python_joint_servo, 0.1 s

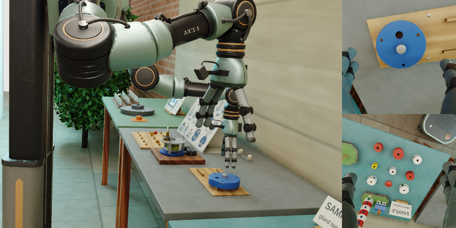R joints 0 55 125 59 -108 -90, 384 -371 349, 3 0 -100, -50 87 -1, 126, tips 0 -75 146, 12 74 147, -12 74 147. L joints 22 -4 66 -4 -88 -90, 534 202 118, -1 0 -100, 3 100 0, 126, tips 0 74 145, 12 -72 147, -12 -72 147. Torso joints 930. Base. Camera 191 -1199 519, 9 98 -18, 99 -8 7
right.servo_j([-0.003, 0.952, 2.187, 1.030, -1.885, -1.577])
right.gripper.move(0.126)
right.move_thumb(0.000, -0.075, 0.146)
right.move_index(0.012, 0.074, 0.147)
right.move_middle(-0.012, 0.074, 0.147)
left.servo_j([0.387, -0.072, 1.146, -0.064, -1.537, -1.575])
left.gripper.move(0.126)
left.move_thumb(0.000, 0.074, 0.145)
left.move_index(0.012, -0.072, 0.147)
left.move_middle(-0.012, -0.072, 0.147)
torso.move(0.930)
base.move(0.000, 0.000, 0.000)

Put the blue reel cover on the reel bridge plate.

right.servo_j([0.000, 0.948, 2.184, 1.027, -1.888, -1.580])
left.servo_j([0.389, -0.071, 1.140, -0.063, -1.532, -1.574])
left.move_thumb(0.000, 0.073, 0.145)
left.move_index(0.012, -0.073, 0.147)
left.move_middle(-0.012, -0.073, 0.147)
